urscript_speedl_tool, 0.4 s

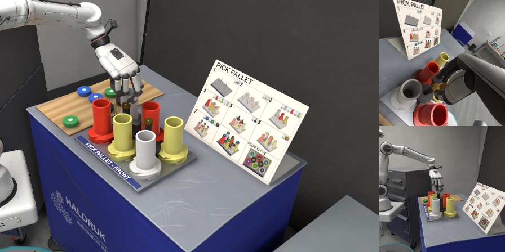R -172 852 1337, 1 100 0, 84 -1 -54, 36, tips 21 37 177, 34 95 178, 9 95 178, -14 57 94, -30 55 84. Base. Camera 1053, 4 59 81, 100 -6 0

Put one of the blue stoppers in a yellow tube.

speedl(in_tool([0.004, -0.002, -0.029, 0.00, 0.00, -0.01]), a=5)
rq_move(165)
set_thumb([0.003, -0.021, 0.001])
set_index([-0.001, 0.020, 0.001])
set_middle([0.002, 0.020, 0.000])
set_ring([0.000, 0.000, 0.000])
set_little([0.000, 0.000, 0.000])
set_base([0.000, 0.000, 0.000])
